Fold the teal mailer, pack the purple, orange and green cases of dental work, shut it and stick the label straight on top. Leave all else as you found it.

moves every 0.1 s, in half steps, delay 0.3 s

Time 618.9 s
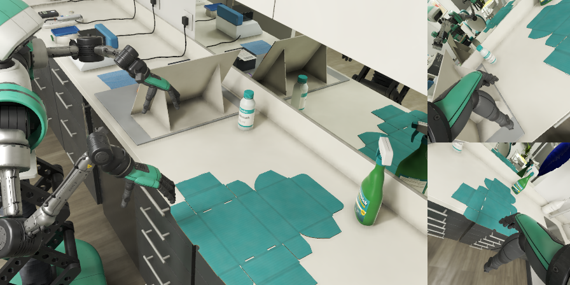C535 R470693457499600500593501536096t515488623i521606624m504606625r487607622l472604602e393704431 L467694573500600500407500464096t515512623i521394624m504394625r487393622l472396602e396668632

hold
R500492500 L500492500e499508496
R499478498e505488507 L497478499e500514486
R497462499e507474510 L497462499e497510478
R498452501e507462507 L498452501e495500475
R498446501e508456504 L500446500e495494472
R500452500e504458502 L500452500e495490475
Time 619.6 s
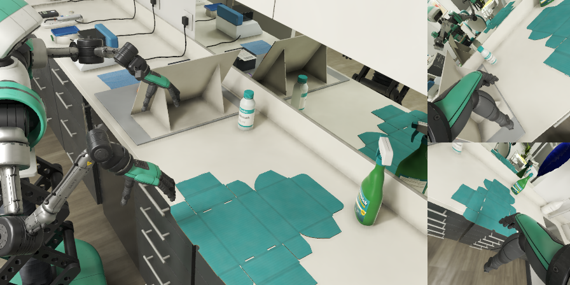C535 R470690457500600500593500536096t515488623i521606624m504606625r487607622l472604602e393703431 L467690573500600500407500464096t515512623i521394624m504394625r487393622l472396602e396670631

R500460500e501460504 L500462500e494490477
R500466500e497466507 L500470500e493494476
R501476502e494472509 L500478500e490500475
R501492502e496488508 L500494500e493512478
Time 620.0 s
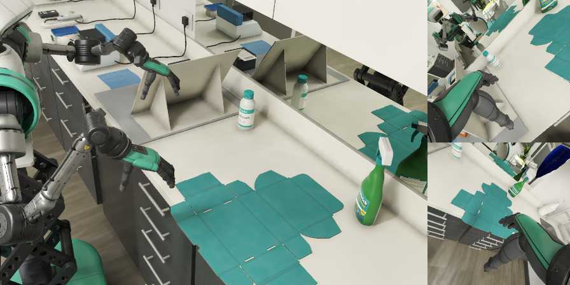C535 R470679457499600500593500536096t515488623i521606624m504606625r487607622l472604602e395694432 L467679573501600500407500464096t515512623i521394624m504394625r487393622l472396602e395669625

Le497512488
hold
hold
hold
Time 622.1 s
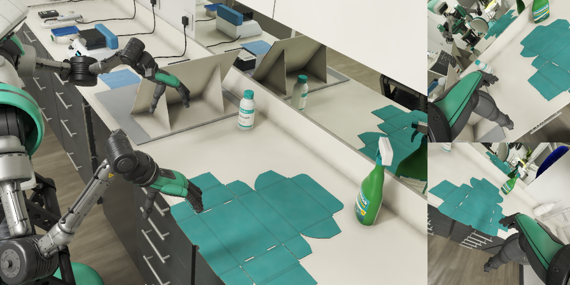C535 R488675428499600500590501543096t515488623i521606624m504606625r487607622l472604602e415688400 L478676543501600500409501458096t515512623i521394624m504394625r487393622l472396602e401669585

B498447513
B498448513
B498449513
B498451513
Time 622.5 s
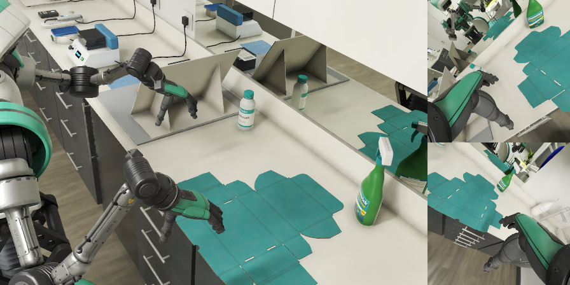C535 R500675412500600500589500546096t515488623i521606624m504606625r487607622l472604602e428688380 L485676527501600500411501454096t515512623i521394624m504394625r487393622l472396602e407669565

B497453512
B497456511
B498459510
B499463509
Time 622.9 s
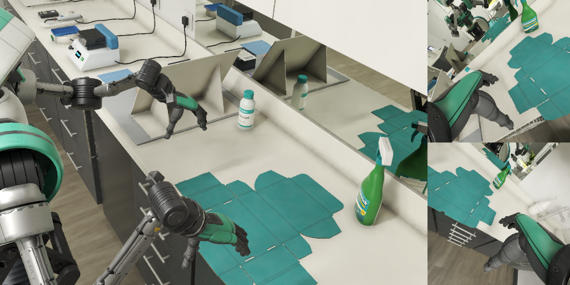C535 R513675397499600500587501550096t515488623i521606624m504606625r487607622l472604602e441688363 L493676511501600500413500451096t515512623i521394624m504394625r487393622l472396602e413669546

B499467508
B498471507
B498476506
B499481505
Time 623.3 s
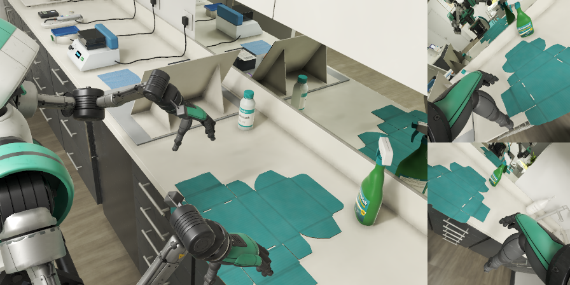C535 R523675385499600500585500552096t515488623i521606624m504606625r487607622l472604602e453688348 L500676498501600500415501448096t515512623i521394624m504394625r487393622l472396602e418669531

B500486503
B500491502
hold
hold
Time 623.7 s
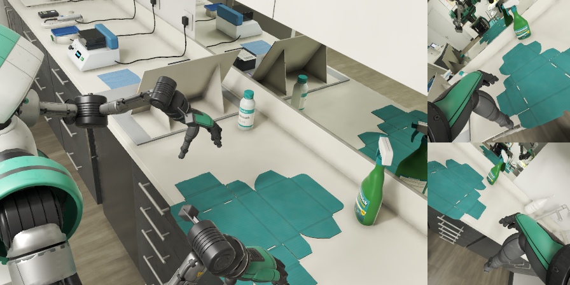C535 R529675377499600500584501554096t515488623i521606624m504606625r487607622l472604602e459688340 L504676490501600500416501446096t515512623i521394624m504394625r487393622l472396602e422669522

hold
hold
hold
hold
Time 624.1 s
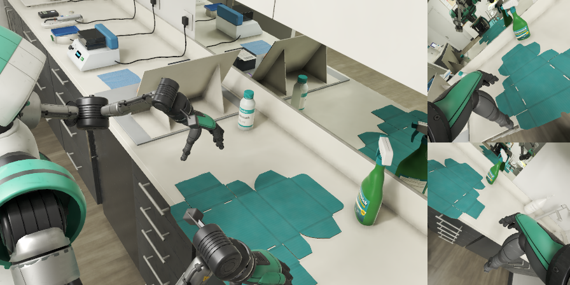C535 R530675376499600500584501554096t515488623i521606624m504606625r487607622l472604602e461688338 L505676489501600500416500446096t515512623i521394624m504394625r487393622l472396602e423669520

hold
hold
hold
R525504536505496494500t500505501i500495501m500494500r500495500l500496502e501486487 L521510531504508488500t500495501i500505501m500506500r500506500l500504502e480498524
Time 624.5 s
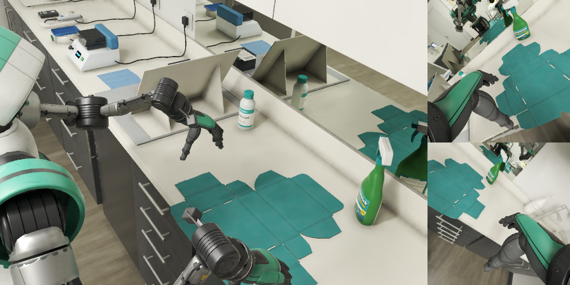C535 R530675376499600500584501554096t515488623i521606624m504606625r487607622l472604602e461688338 L505676489501600500416501446096t515512623i521394624m504394625r487393622l472396602e423669520

R553512570513494487500t500511501i500489501m500489500r500489500l500492504e509482489 L545522562509518477500t500489501i500511501m500511500r500511500l500508504e461506542
R562516584513494484500t500511501i500488501m500488500r500488500l500492504e518492505 L555528576508520473500t500489501i500512501m500512500r500512500l500508504e454514539
R562516586515492483500t500512500i500488500m500488500r500488500 L553530578507520471500t500488500i500512500m500512500r500512500
R563516585515492483500t500505500i500498500m500498500r500494500l501495502 L550526577508522470500t500495500i500502500m500502500r500506500l501505502
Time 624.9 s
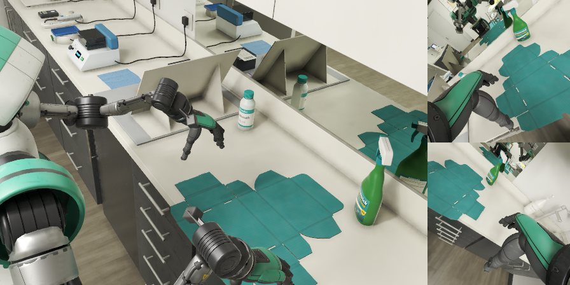C535 R532675379501600502583498555096t515489623i521604625m504605625r487606622l472603603e461687337 L507676492504600501415504448096t515511623i521396625m504395625r488394622l472397603e421669522

R561516582515492483500t500510501i500496500m500497500r500494500l501494503 L549530575510522472500t500490501i500504500m500503500r500506500l501507503
R561516582516492481500t500503500m500498500r500498500l500493502 L549530575511520470500t500497500m500502500r500502500l500507502
R561518582516494481500t500504500i500496500m500495500r500496500 L548532577510520469500t500496500i500504500m500505500r500504500
R561520582515494483500i500496500m500495500 L545540576508520470500i500504500m500505500
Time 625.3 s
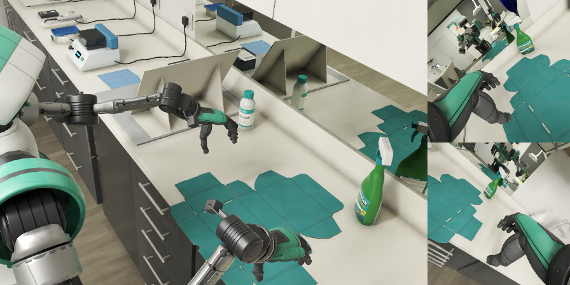C535 R546679398512599511579484559073t515503624i521590626m504591625r488591622l472595607e467686340 L519682508524597505410524463073t515497624i521410626m504409625r488409622l472405607e412673529

R562520584514492481500t500508500i500496500m500498500 L540552569508520470500t500491500i500505500m500503500
R562520584515492480500t501520498i500489499m500495499 L528572551508520470500t501478498i500511500m500506500
R561520582516494481500t500502500i500499500m500498500 L511592531508520470500t500498500i500501500m500502500
R561522579515494483500t500493500i500502500m500499500l499504499 L499604513507516478500t499508500i500497500m500501500
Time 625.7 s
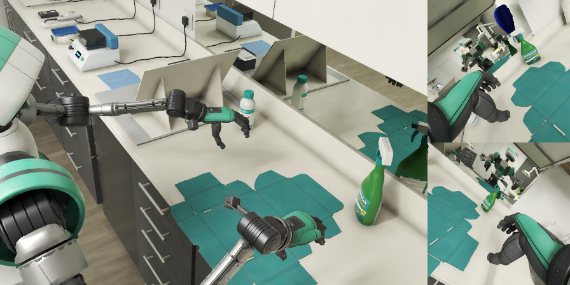C535 R560683416522595523573469561065t515508625i521587626m504588625r488587622l473585610e473687348 L530689524544589507413545479065t515492625i521413626m504412625r488413622l472412609e405676532

R560524580515492483500 L492606503504510485500m500498500
R559534579515492483500l499504499 L493590497t500507500
R554548572515494483500i500501500l500503499 L496570498
R537572550515494483500 L499538498
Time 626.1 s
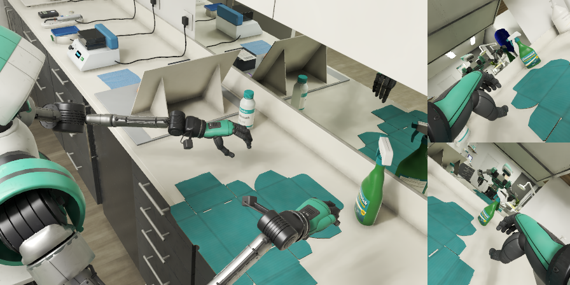C535 R574688434532589533565454560054t515515624i521583625m504585625r488586622l473585610e479690360 L534708532561579504421562494053t515485625i521417626m504416625r488414622l472412609e401681530

R519596528513494484500
R508606512509498489500
R501604502
R500588500
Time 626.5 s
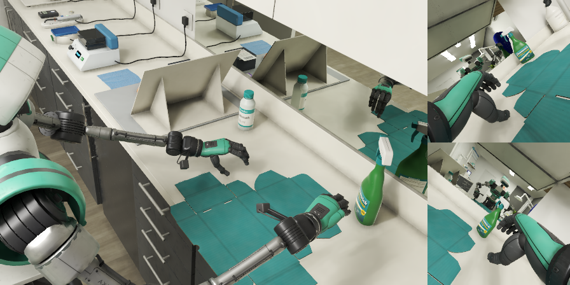C535 R585698449540580544555441559062t515508625i521585625m504585625r488586622l472589609e482691373 L534723532564577503424564496062t515492625i521415626m504414625r488414622l472412609e401686526

R500568500
R500538500
hold
R500498500
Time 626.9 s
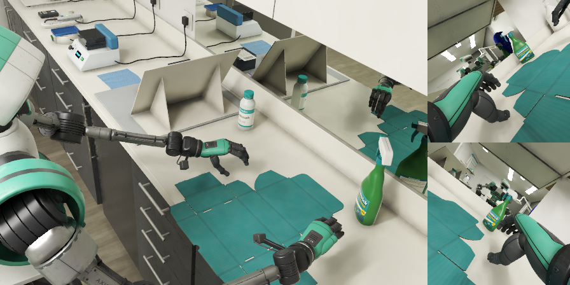C535 R586720450543576548552436557062t515508625i521585625m504585625r488586622l473588609e478695379 L534723532564577504424564496062t515492625i521415626m504414625r488414622l472412609e401687526

hold
hold
hold
R496500498 L497502499
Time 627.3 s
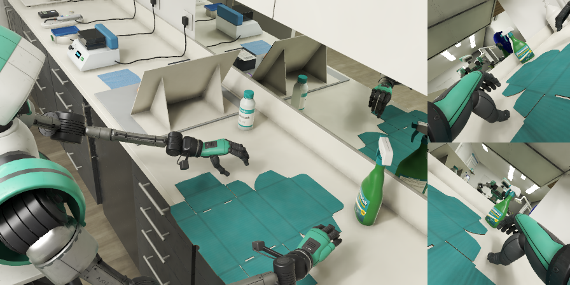C535 R586725450543576548551436557062t515508625i521585625m504585625r488586622l473588609e478696381 L534723532564577503423564496062t515492625i521415626m504414625r488414622l472412609e401687526

R489502495 L491504497500502500500
R488506496499500498500 L488506496
R490506500 L491506494
R494504502500500500500 L497506495
R497506499 L501506497
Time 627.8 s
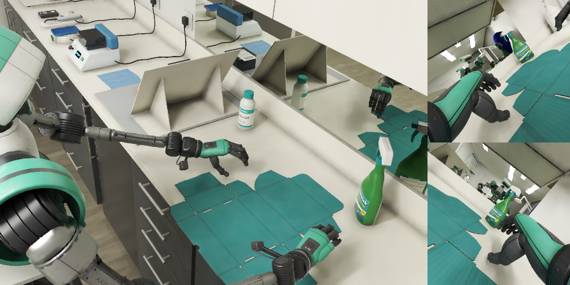C535 R585725450543577548551436557062t515508625i521585625m504585625r488586622l473588609e477697380 L533723531564577503423564496062t515492625i521415626m504414625r488414622l472412609e401687526

R500508500 L500506500
R500506500 L500506500
R500504500 L500504500
R499506498 L500504500
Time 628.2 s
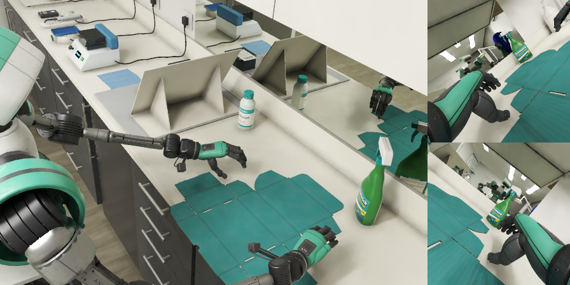C535 R584726450543577547551436557062t515508625i521585625m504585625r488586622l473588609e476698379 L532725531564577503423564496062t515492625i521415626m504414625r488414622l472412609e400688526

hold
R500502500
hold
hold
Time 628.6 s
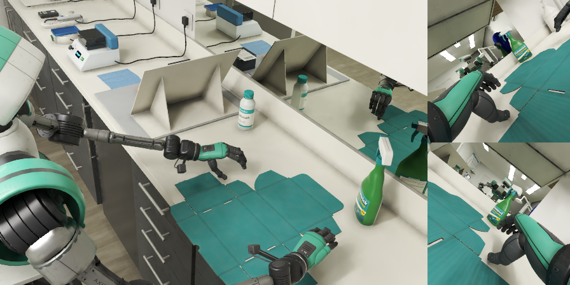C535 R584728450543577548551436557062t515508625i521585625m504585625r488586622l473588609e476698380 L532726531564577503423564496062t515492625i521415626m504414625r488414622l472412609e400688525

hold
R500502500 L500504500
R500506500 L500506500
R500508500t499499500 L499506498
L500506500
Rt499497500 L502506499t500502500
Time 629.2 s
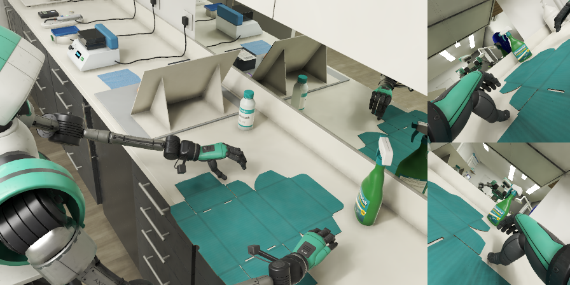C535 R584728450543577547551436557061t515509624i521585625m504585625r488586622l473588609e476698380 L532726531564577503423564496062t515492625i521415626m504414625r488414622l472412609e400688525

R501508502 L503506501t500503500
Rt499496500
Lt501504500
Rt499495500 Lt501505500
Rt499494500
R499508503 L502506499t501505500
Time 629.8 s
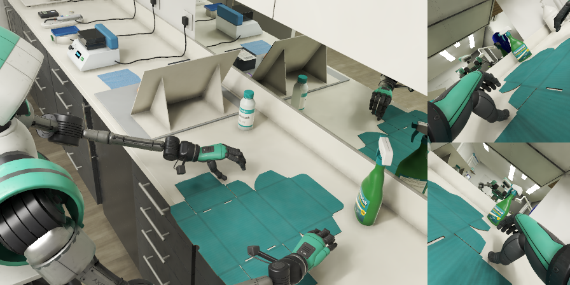C535 R584728449543577547551436557060t515510624i521585625m504585625r488586622l473588609e476698380 L532727530564577503423564496060t515490624i521415626m504414625r488414622l472412609e400688525

R487508506t499493500 L498508487t501506500
R471508510500498500500 L493508476
R454506517500488500500t502492500 L475506485500498500500
R445506523501480502500t503491500 L459506504t503508500
R445506526501474502500t504490500 L452506518500496500500t503509500
R447506529501472502500t505490500 L454506524500496500500
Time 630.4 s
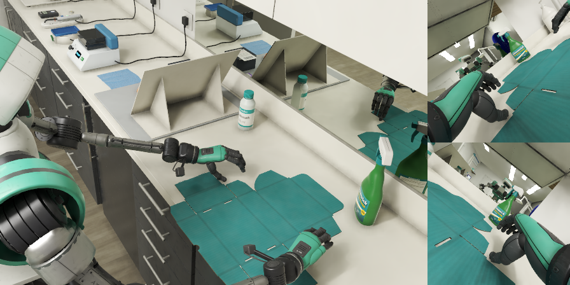C535 R580728451543577548550436558059t512511624i521585625m504585625r488586622l473588609e474699379 L530727527564577503423564497059t513489624i521415626m504414625r488414622l472412609e399690524

R450508529501472502500t506490500 L456508525500496500500t500510499
R452510528501472502500t507491499 L456508525500496500500
R453510527501474502500t508491499 L456508525501496502500t497510499
R453510527499474503500 L458508524501496502500t496511499
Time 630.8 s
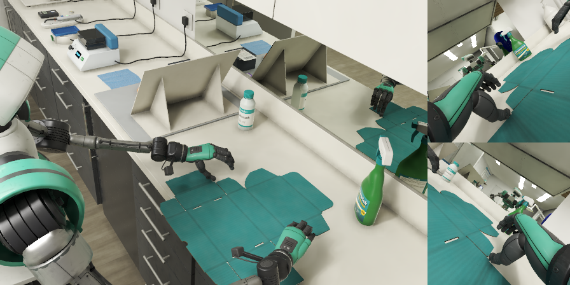C535 R568728456533576555539436566061t511509624i521585625m504585625r488586622l473588609e471701376 L521727531565576505424565495060t518490625i521415626m504414625r488414622l472412609e389694524

R453508527499474503500t507491500 L458508524500496500500
R455508526501476502500t507492500 L460508523
R456508525501478502500t507492500 L461508522500496500500t497510500
R457510522501478502500t507493500 L463508523
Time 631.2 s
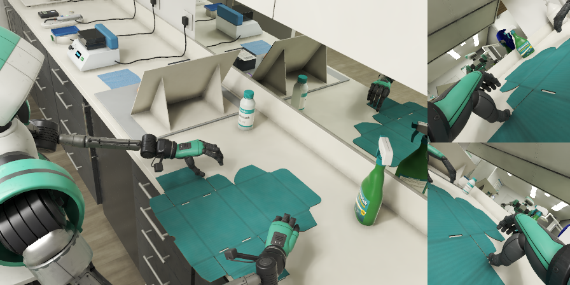C535 R559728461522577560526436572062t514508623i521585625m504585625r488586622l473588609e471701377 L512727536564576507424565492061t517491624i521415626m504414625r488414622l472412609e380695526

R460508523501478502500 L464508522501498502500t496510500
R461508522501480502500 L466508521499498503500t497510499
R463508520501480502500t505494500 L469508519498496501500
R465508519501482502500 L471508518t497509499
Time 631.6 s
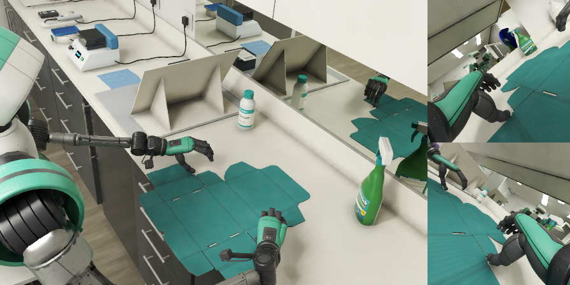C535 R550728466512577563514436575063t516507624i521585625m504585625r488586622l473588609e471701377 L504727540564576508425565491062t516492625i521415626m504414625r488414622l472412609e372695527

R469508519501484502500t504495500 L471508515
R471508518501484502500t504496500 L474508515501498502500t497509499
R472508516501486502500t503496500 L476508514
R476508514500488500500t503497501 L479506512500498500500
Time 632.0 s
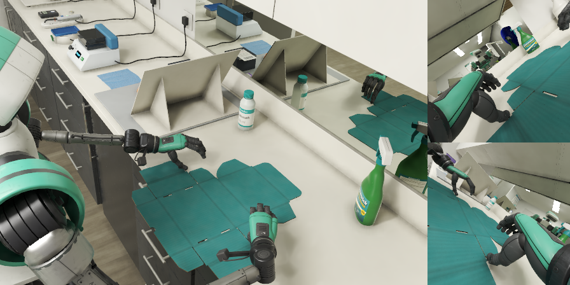C535 R543728469503577564503436577064t517507624i521585625m504585625r488586622l473588609e472701379 L497727543564576509424565489062t515492625i521415626m504414625r488414622l472412609e366694528

R482506510t502497501 L487506509t498510499
R492506506499496503500
Lt499509499
R497506502501500502500
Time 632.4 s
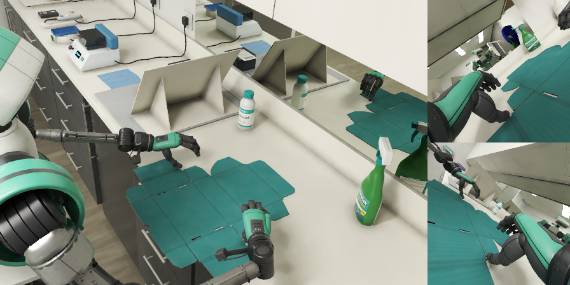C535 R538728472498577564496436577063t516507624i521585625m504585625r488586622l473588609e473700380 L493727545564576510425565488063t514492624i521415626m504414625r488414622l472412609e361694528

Lt499508499
Rt502497499 Lt500507499
R501504502 L497502499501500502500t500504500i500502500m500503500r500503500l500504500
R521492498501498502500 L491478484502504503500t501495501i500508500m500505500r500505500l500506500
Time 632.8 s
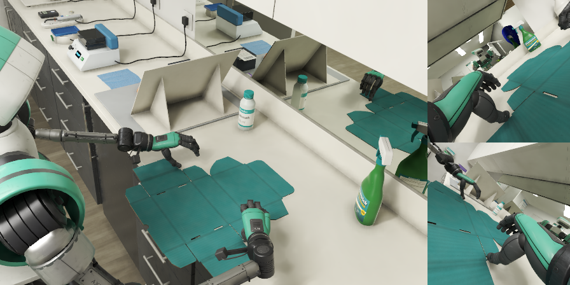C535 R537728472497577564496436577062t516508625i521585625m504585625r488586622l473588609e473700380 L493727546564576510425565488063t514493624i521415626m504414625r488414622l472412609e361693528

R543480495 L482452464503512505500t501490501i500504500m500505500r500505500l500506500
R540486499503498501500t499500500 L474458433504520509500t501489500i500505500m500505500r500505500l500505500
R525504507t498502500 L466482407505526514500t500497500i500504500m500505500r500505500
R510510508500498500500t498503500 L462494398507530514500t500497500
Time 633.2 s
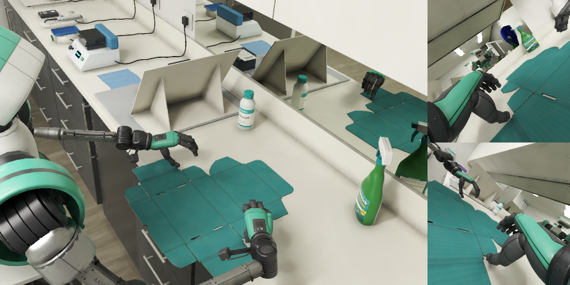C535 R540727471496577564495436577065t518506624i521585625m504585625r488586622l473588609e474699381 L491723543563577510423563490058t515492625i521419626m504418625r488417622l472417609e360693529

L460494396507530514500t500495499i500504499
L460496396506530515500t500499500i500501500
L462500398507530517500t499500500
L463504397507530517500t500501500
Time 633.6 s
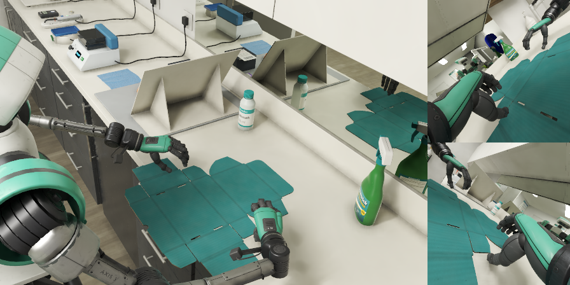C535 R545727472494576565494435576063t516507624i521585625m504585625r488586622l473588609e479695386 L483720524556583502417556509046t515484625i521424626m504423625r488423622l472421609e354684535

L464508398506530515500
L464510401506530515500
L467514409505526514500
L477530438501516509500
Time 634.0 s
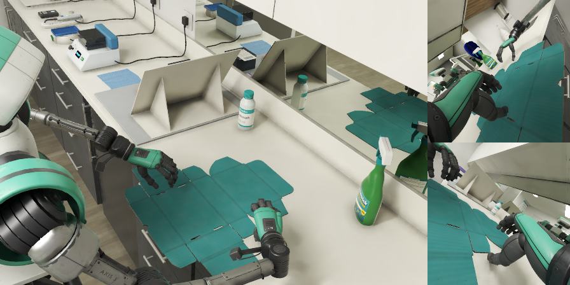C535 R545727472495576564494435576062t516508624i521585625m504585625r488586622l473588609e479695386 L475720501546589496416545530043t515482624i521424626m504424625r488423622l472421609e353678539

L489544469
L495542489
L499532498
L501526502
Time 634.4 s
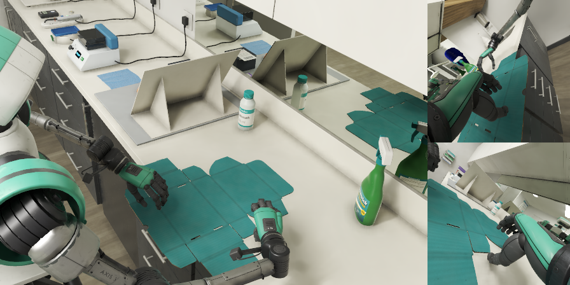C535 R545727472495576564494435576062t516508624i521585625m504585625r488586622l473588609e479695386 L469726485537592493418537543043t515482624i521424626m504424625r488423622l472421609e356679539

L501528502t500501500
L500522500
R499500503 L500514500
R491498516
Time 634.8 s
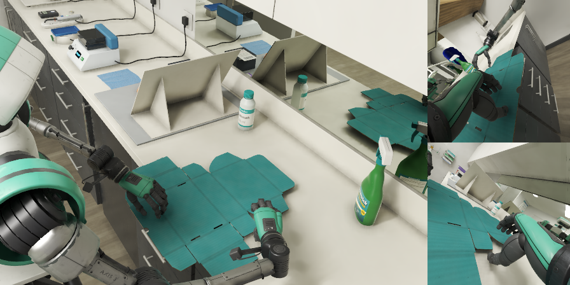C535 R545727472495576564494435576062t516508624i521585625m504585625r488586622l473588609e479695386 L468733484537592492418537543043t515482624i521424626m504424625r488423622l472421609e356682537

R484498530 Lt499501501
R480500535
R483498531 L500498500
R488498518 L502484499
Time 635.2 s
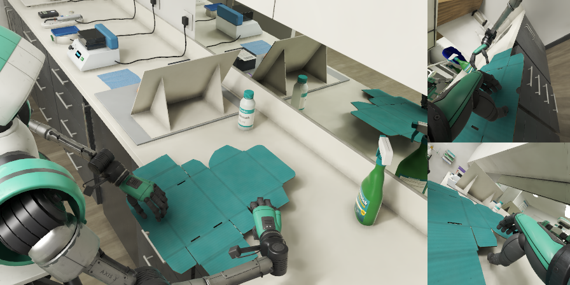C535 R544727475495576564494435576062t516508624i521585625m504585625r488586622l473588609e479695387 L469735484537592492418537543043t515482624i521424626m504424625r488423622l472421609e357683536

L509468499
R500500500 L526452514503500505500
Rt499500501 L547448533505500511500t500500499
L571464553510500522500
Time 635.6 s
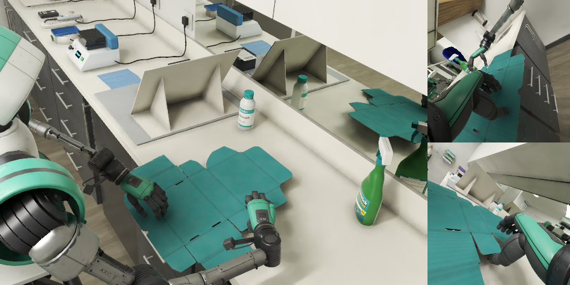C535 R541727480495576564494435576062t515508624i521585625m504585625r488586622l473588609e478696389 L469733484537592492418537543044t515483625i521424626m504424625r488423622l472421609e357683536

L586486565517500532500
Rt500501500 L588494565518500534500
L581500558517500532500
L552520537511500524500
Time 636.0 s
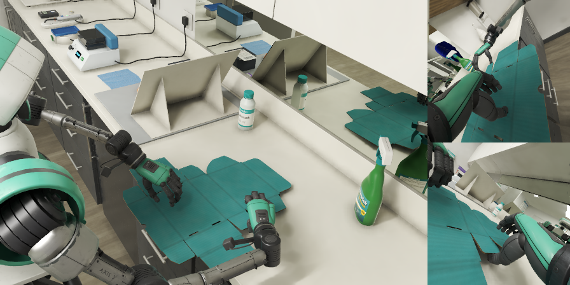C535 R541727480495576565494435576063t515507625i521585625m504585625r488586622l473588609e478696389 L480725493526597498414524545044t515483624i521424626m504424625r488423622l472421609e368679540

Rt500501500 L524538517508500512500
L505538507
Rt501501500 L498528501
L498522501
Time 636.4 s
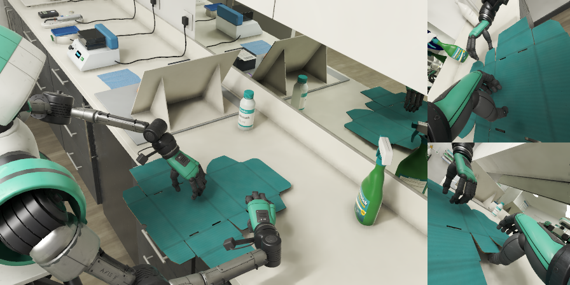C535 R541727480495576564494435576062t515508625i521585625m504585625r488586622l473588609e478696389 L494728504505600508412500547044t515483624i521424626m504424625r488423622l472421609e390677538

L498522501
L497524502
L495526503i501497500
Lt501499500
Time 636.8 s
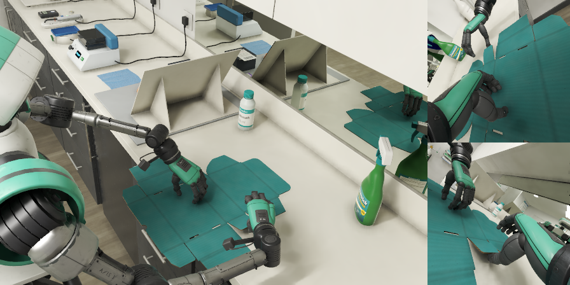C535 R541726480495576565494435576062t515508625i521585625m504585625r488586622l473588609e478696389 L495732504506599509412501547043t515483624i521425625m504424625r488423622l472421609e391679537

Rt501501499 Li501496501
L495526503501500504500t501499501
hold
Rt501501500 Li501496501
Li501496501
hold
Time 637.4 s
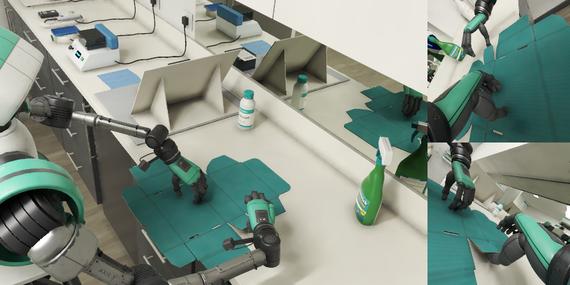C535 R541726480495576565494435576062t515508624i521585625m504585625r488586622l473588609e478696389 L495732504506599509412501547043t515483624i521425625m504424625r488423622l472421609e391679537

R504502502 Li501496501
R505502504t501501501 Li501495501
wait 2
Rt500502500
Li501494502
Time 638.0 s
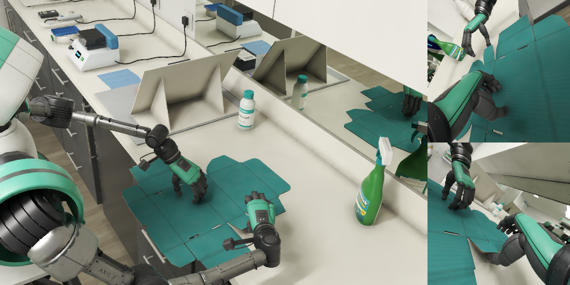C535 R541726480495576565494435576062t515508624i521585625m504585625r488586622l473588609e478696390 L495732504506599509412501547043t515482625i521425625m504424625r488423622l472421609e391679537

R498498508494498499500i500499500m500499500r500495500l500497500 Lt501500500
R489488520487492499500t500509500i500495500m500497500r500494500l500493500
R486478529484490499500t501518499i500491500m500495500
R484474530482490498500t501521498i500490499m500495499 Li500492501
R484474530482492498500t500496500i500502500m500501500r500502500l499504499
